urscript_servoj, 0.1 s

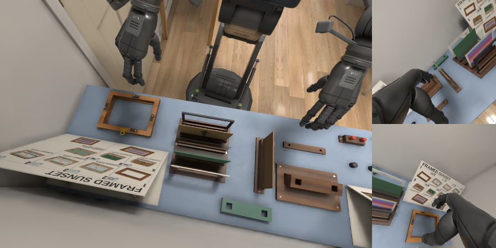R joints 64 38 -42 115 43 -110 56, 489 -203 1058, -1 0 -100, 99 -17 0, 74, tips 15 1 124, 24 88 126, 6 92 125, -10 40 66, -21 39 59. L joints 35 51 -22 135 45 -102 47, 399 247 992, 0 0 -100, -100 0 0, 96, tips 15 12 123, 21 -106 124, 4 -106 125, -13 -107 122, -28 -104 102. Torso joints 309. Base. Camera 735 -5 1446, -33 -12 -94, -35 94 1
servoj([1.1212, 0.6684, -0.7257, 2.0129, 0.7551, -1.9201, 0.9808]) # right
rq_move(58) # right
set_thumb([0.015, 0.001, 0.124]) # right
set_index([0.024, 0.088, 0.126]) # right
set_middle([0.006, 0.092, 0.125]) # right
set_ring([-0.010, 0.040, 0.066]) # right
set_little([-0.021, 0.039, 0.059]) # right
servoj([0.6168, 0.8831, -0.3921, 2.3595, 0.7847, -1.7763, 0.8266]) # left
rq_move(0) # left
set_thumb([0.015, 0.012, 0.123]) # left
set_index([0.021, -0.106, 0.124]) # left
set_middle([0.004, -0.106, 0.125]) # left
set_ring([-0.013, -0.107, 0.122]) # left
set_little([-0.028, -0.104, 0.102]) # left
set_torso([0.309])
set_base([0.000, 0.000, 0.0000])

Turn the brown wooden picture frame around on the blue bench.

servoj([1.1382, 0.7740, -0.8028, 1.9744, 0.7556, -1.8583, 1.0914]) # right
rq_move(116) # right
set_thumb([0.015, 0.014, 0.124]) # right
set_index([0.024, 0.077, 0.126]) # right
set_middle([0.006, 0.080, 0.125]) # right
set_ring([-0.010, 0.041, 0.066]) # right
set_little([-0.021, 0.039, 0.060]) # right
set_base([0.000, 0.000, 0.0002])
